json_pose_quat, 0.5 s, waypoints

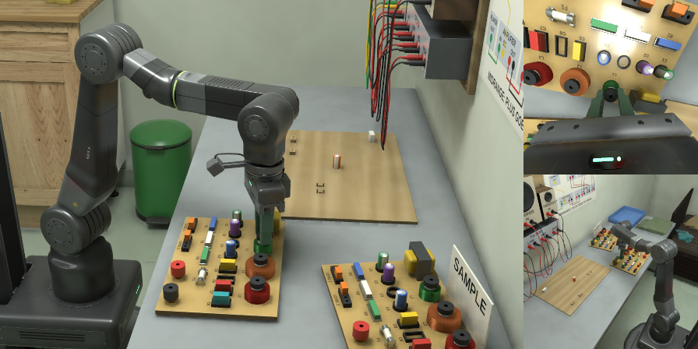R 499 -240 50, 0 0 -100, -31 95 0, 25. Base. Camera 565 -1333 735, -6 89 -46, 100 7 1
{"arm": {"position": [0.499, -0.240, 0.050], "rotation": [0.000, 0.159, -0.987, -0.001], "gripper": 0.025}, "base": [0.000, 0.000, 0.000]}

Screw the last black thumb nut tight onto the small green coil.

{"arm": {"rotation": [0.000, -0.053, -0.999, -0.001], "gripper": 0.040}}
